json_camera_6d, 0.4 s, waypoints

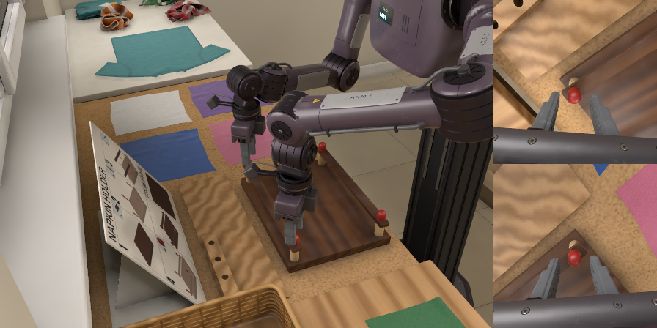R 6 -22 1246, 6 81 59, 28 -58 77, 40. L 100 141 1013, 6 81 59, 37 -56 74, 40. Base. Camera 814, -5 -81 -58
{"right": {"position": [0.006, -0.022, 1.246], "rotation": [-0.958, -0.121, 0.259, 0.280, -0.577, 0.767], "gripper": 0.040}, "left": {"position": [0.100, 0.141, 1.013], "rotation": [-0.929, -0.174, 0.328, 0.367, -0.562, 0.741], "gripper": 0.040}, "base": [0.000, 0.000, 0.000]}

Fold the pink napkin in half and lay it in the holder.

{"right": {"position": [0.001, -0.101, 1.189], "rotation": [-0.958, -0.121, 0.259, 0.280, -0.577, 0.768], "gripper": 0.040}, "left": {"position": [0.095, 0.062, 0.957], "rotation": [-0.929, -0.174, 0.328, 0.367, -0.563, 0.741], "gripper": 0.040}, "base": [0.000, 0.000, 0.000]}
